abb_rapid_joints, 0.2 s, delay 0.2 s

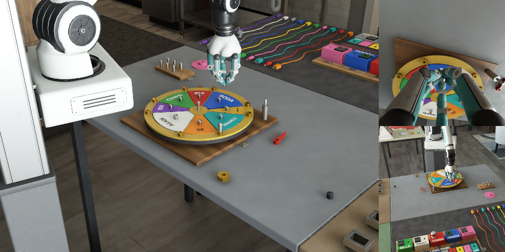R joints -20 38 105 0 36 131, 553 177 97, 0 0 -100, -36 -93 0, 7, tips 0 -11 146, 11 -4 147, 7 10 146, -7 9 146, -10 -3 146. Torso joints 733. Base. Camera -122 -1047 725, 36 79 -50, 91 -42 -2
MoveAbsJ [-19.6,38.3,105.4,0.2,35.8,130.6], vmax, fine, tool0;
g_MoveTo 6.8;
Set_thumb [0.0,-10.6,146.2];
Set_index [10.9,-3.8,146.5];
Set_middle [7.2,9.8,146.4];
Set_ring [-6.6,9.4,146.3];
Set_little [-10.0,-3.4,146.3];
Set_torso [733.1];
Set_base [0.0,0.0,0.0];

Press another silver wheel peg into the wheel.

MoveAbsJ [-7.4,36.6,110.5,-0.3,32.7,118.9], vmax, fine, tool0;
g_MoveTo 0.0;
Set_thumb [0.0,0.0,140.2];
Set_index [-4.1,1.2,137.5];
Set_middle [-2.4,-3.1,136.6];
Set_ring [2.8,-3.6,136.5];
Set_little [4.1,1.2,137.0];
